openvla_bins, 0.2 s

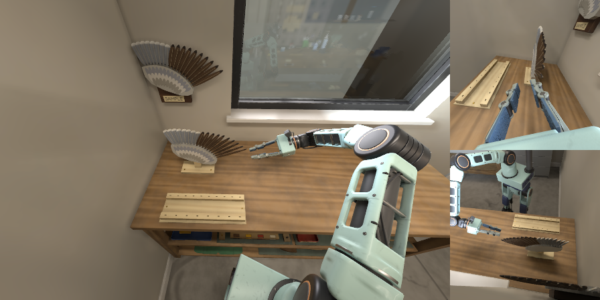R 149 15 758, -93 26 26, -14 -91 39, 30. Base. Head 24 45. Camera 737, 0 -71 -71

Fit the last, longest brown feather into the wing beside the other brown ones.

135 130 97 128 127 127 55 128 128 128 128 128
